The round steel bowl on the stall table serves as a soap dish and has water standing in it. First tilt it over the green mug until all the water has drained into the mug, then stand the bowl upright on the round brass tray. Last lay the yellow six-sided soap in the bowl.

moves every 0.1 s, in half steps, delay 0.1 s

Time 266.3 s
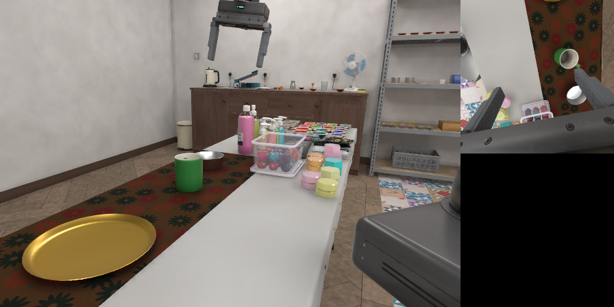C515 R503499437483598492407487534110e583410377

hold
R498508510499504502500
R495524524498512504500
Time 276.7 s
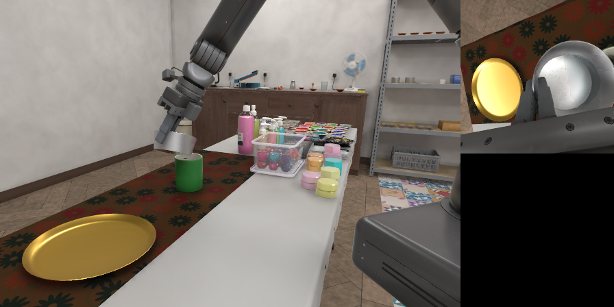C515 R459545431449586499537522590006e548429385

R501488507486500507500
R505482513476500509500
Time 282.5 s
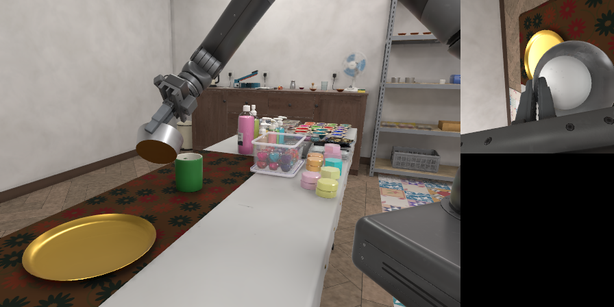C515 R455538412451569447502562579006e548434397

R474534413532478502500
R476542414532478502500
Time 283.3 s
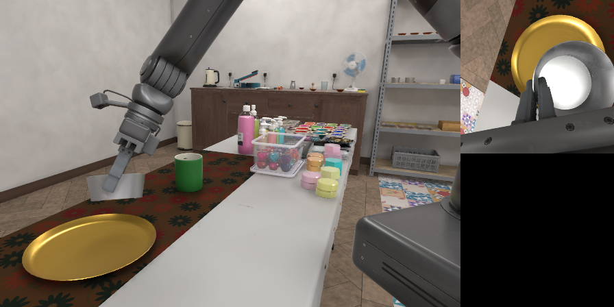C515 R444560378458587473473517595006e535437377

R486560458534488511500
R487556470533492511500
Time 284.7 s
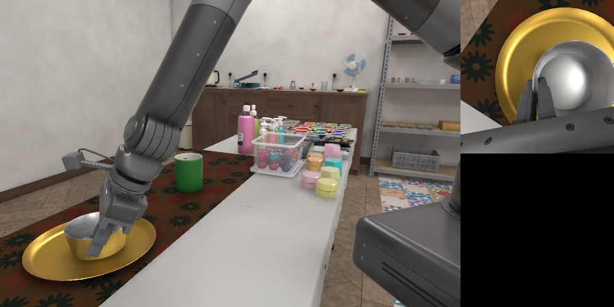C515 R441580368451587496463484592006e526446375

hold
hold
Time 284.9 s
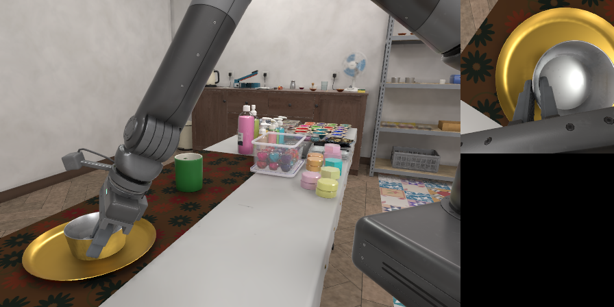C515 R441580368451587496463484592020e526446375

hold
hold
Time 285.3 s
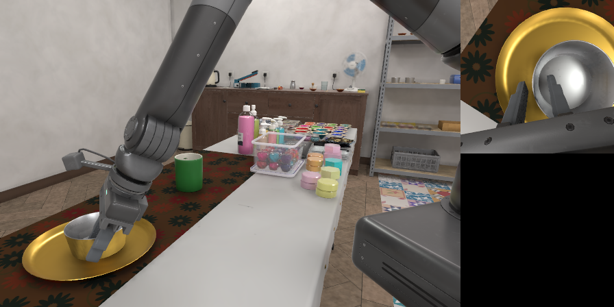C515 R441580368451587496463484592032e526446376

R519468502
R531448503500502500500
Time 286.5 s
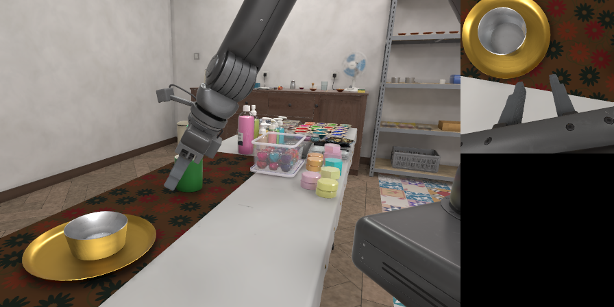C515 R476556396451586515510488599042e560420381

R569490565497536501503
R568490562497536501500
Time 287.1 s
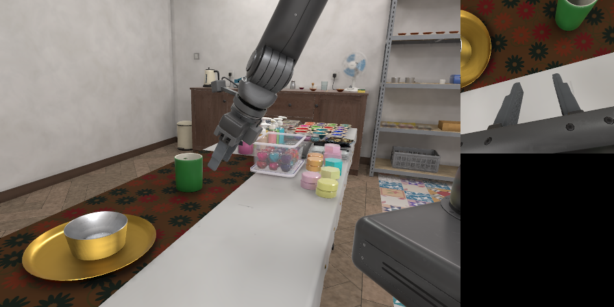C515 R498553417459586531550492586051e570415381

R570490554497536501503
R571492552497536501500
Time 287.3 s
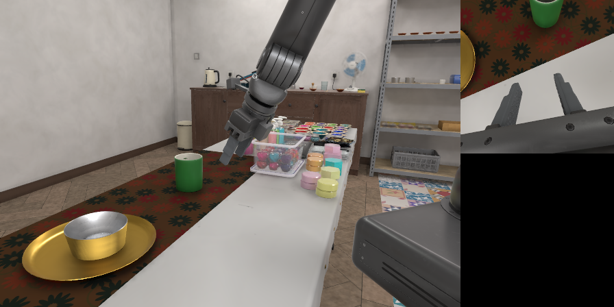C515 R503552421463586535559493581052e572415380

R572492550497538501503
R572492549497538501500
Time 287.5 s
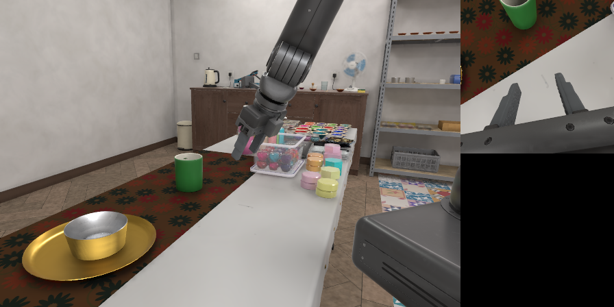C515 R513550428469586539572494569058e576413380

R574490549497538501503
R577490548497538501500
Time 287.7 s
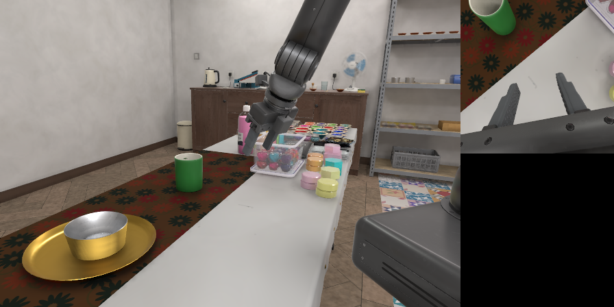C515 R519550432473587542579496561058e577413379

R577492548497536501504
R580492547498536499500
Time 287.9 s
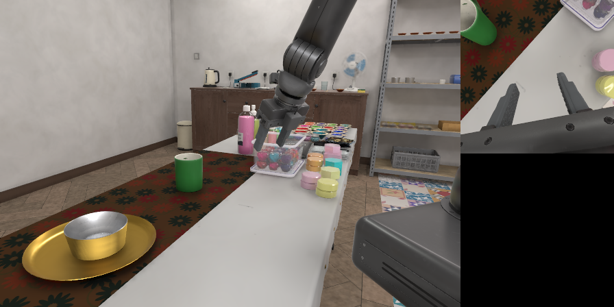C515 R527549438478587544587497549061e580412379

R584492547498538499503
R587490546497538501500
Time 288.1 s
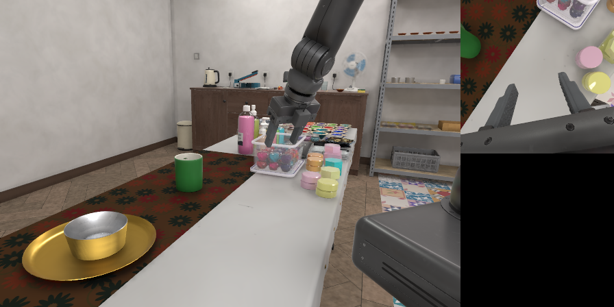C515 R538548445486588546594497534068e583411379

R588490547497538501503
R590490548497536501500
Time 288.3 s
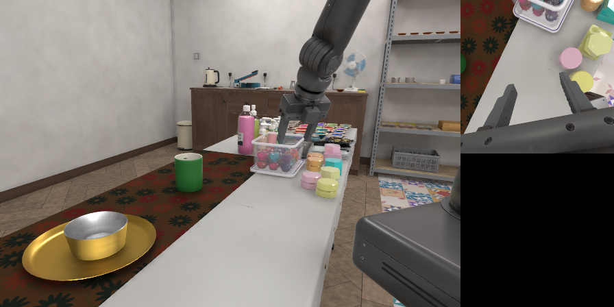C515 R545547449490588547597498524068e585411379

R595492548497536501503
R598500549497536501500
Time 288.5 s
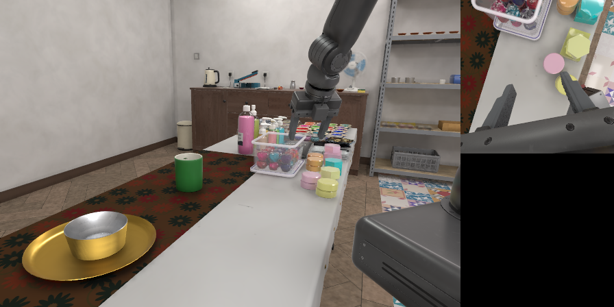C515 R557546456498588547600499507074e589410381

R594512550497532501500
R576534541497528501500
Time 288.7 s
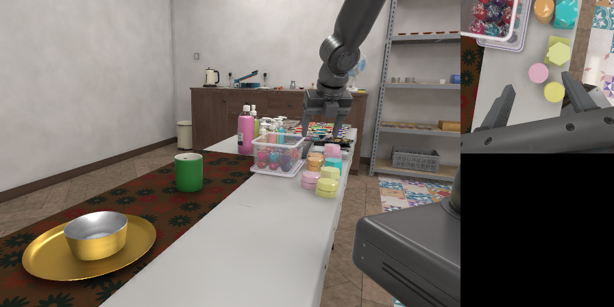C515 R568546461503589545600500493074e590411384

R554550531500522500500
R528552520
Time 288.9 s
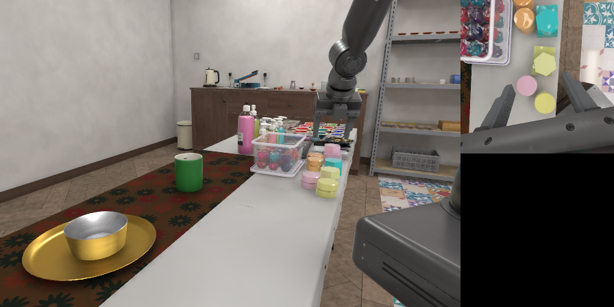C515 R575551465507590544599500483074e586414390

R508542510e443526529
R501522503500502500500e463516514
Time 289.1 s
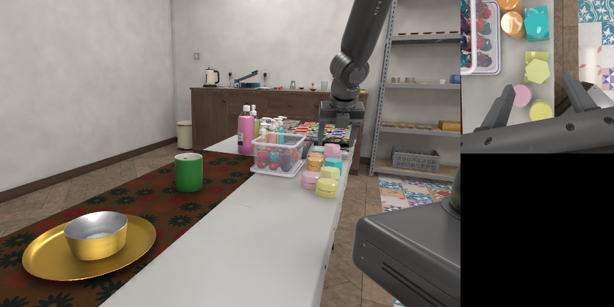C515 R578556467508589544598500481074e580417394

R498506499
hold
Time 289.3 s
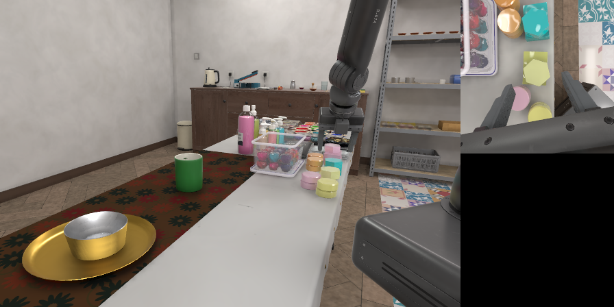C515 R578558467509590544598500480074e578417394

hold
R498516505
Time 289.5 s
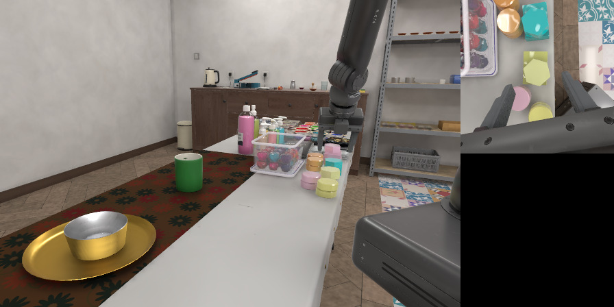C515 R578558467509589544598500480074e578417394

R498536510
R498552514500502500500
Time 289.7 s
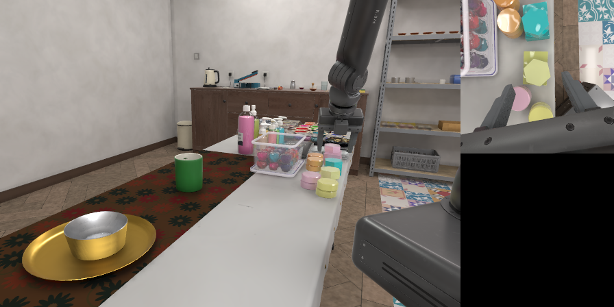C515 R577561468509590544598500480074e578419399

R496560518
R498560519
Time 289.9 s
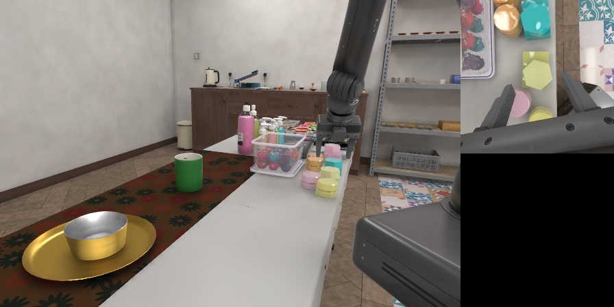C515 R577567470509590544598500479074e579423407

R501552516
R503540512
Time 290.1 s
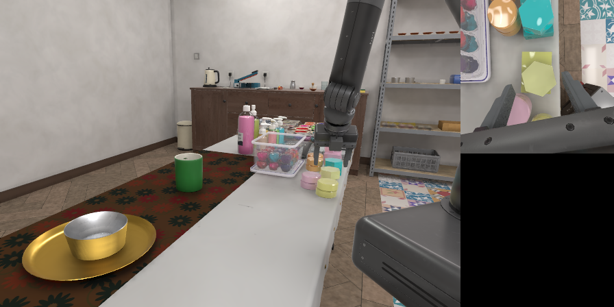C515 R577572471510590544598500479074e580425411

R502528510
R500514504
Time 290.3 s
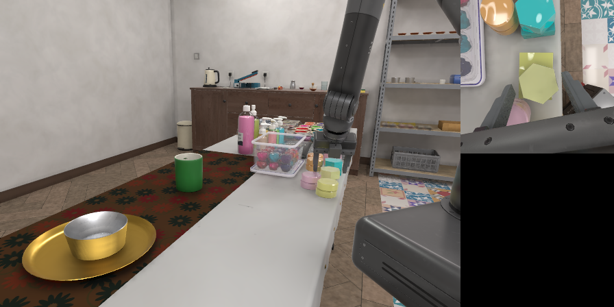C515 R577577473509589544598500479074e582430418

R500504500
R502500501500502500500
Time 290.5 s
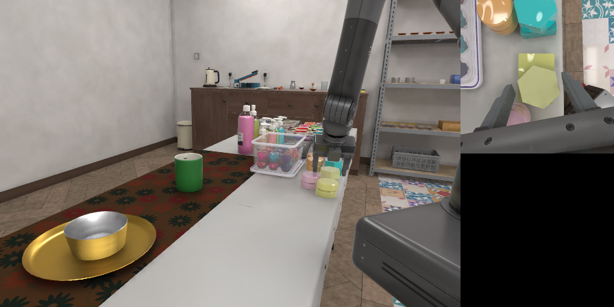C515 R577579473509590544598500479074e582430419

R502500501500502500492
hold
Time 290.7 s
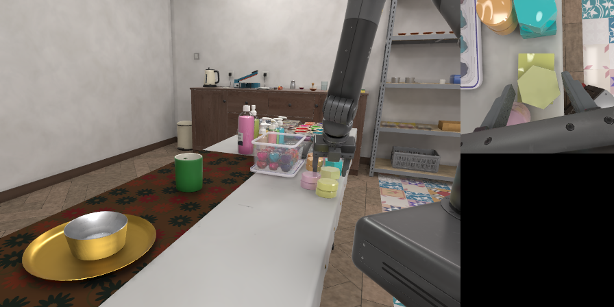C515 R577579473510590544598500479074e582430419

hold
R501500498500500500492
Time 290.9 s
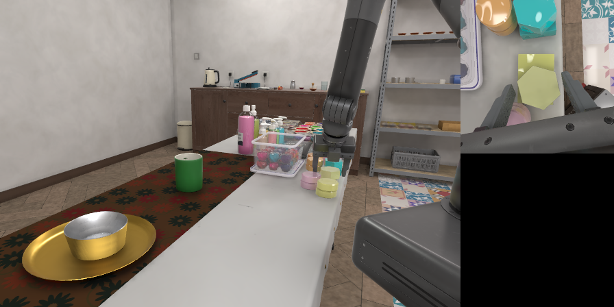C515 R577579474510589544598500478066e582431419

R500500500500500500492
R500498500500500500492
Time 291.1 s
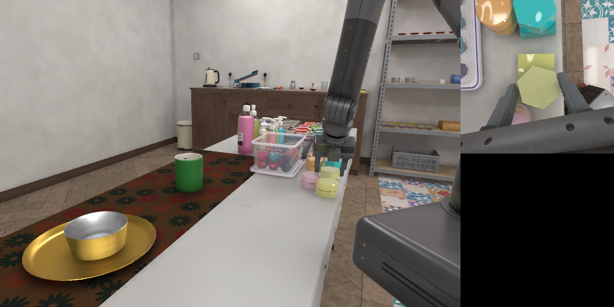C515 R577579473510589544598500478058e582431419

R500498500500500500492
R500500500500500500492
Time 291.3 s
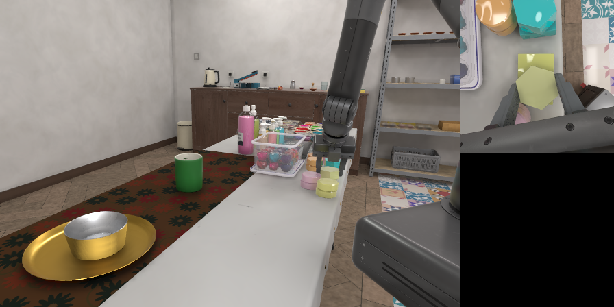C515 R577579473510589544598500478054e582430419

R500500500
R500500500500500500492
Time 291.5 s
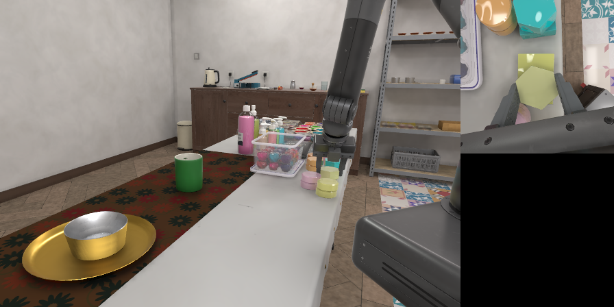C515 R577579473510589544598500478053e582430419

hold
hold
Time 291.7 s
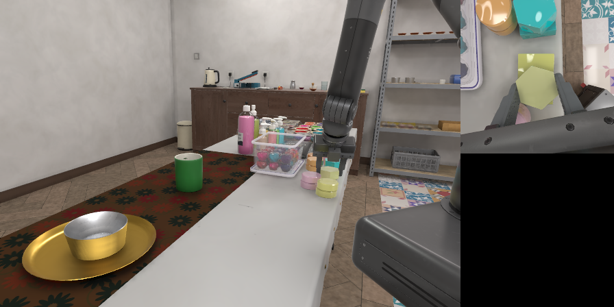C515 R577579473510589544598500478053e582430419

R500480500
R498458499
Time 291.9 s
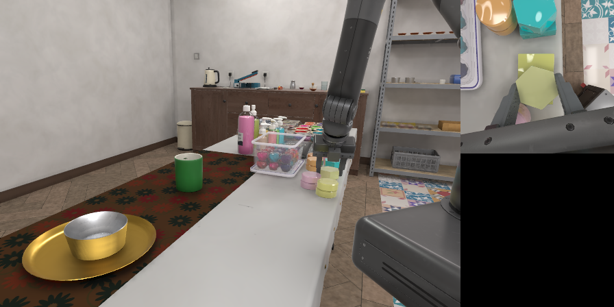C515 R577579473510589544598500478053e582430419

R493434497500496500500
R488422492500490500500
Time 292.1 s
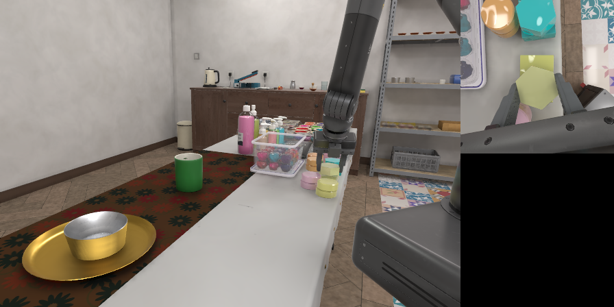C515 R577574473510589544598500478053e581427414

R468424479500486500500
R449438468500482500500e482464415
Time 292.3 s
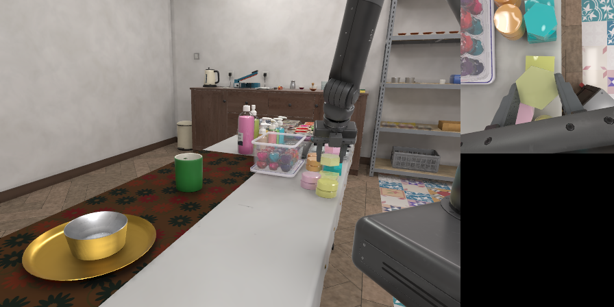C515 R575564472507590544599500483053e576420399

R430458455500478500500
R420480448500476500500
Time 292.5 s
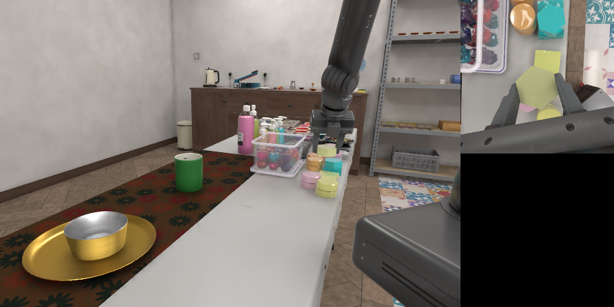C515 R569558468504589545600501490053e577417392

R410494441501472498500
R408498441500470500500
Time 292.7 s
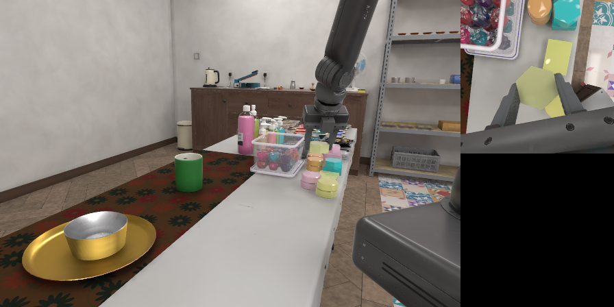C515 R562556463501589545600500497053e577416390

R408498442500468500500
R407500440497468501500
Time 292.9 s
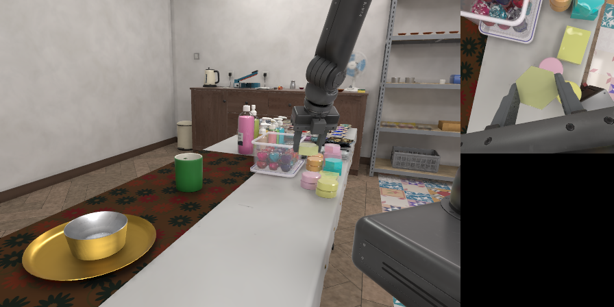C515 R550556455495589545599500512053e575415386

R407500440497468501500
R408500441500466500500
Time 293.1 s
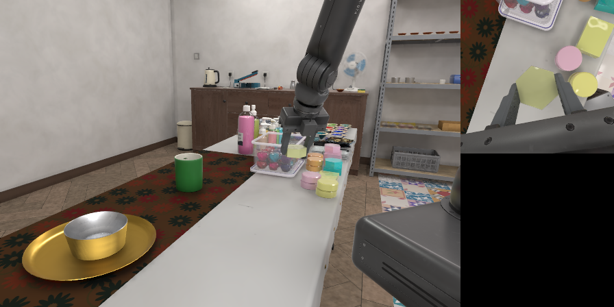C515 R542556450491589544598500521053e574415385

R408500441500464500500
R407500440499464502500
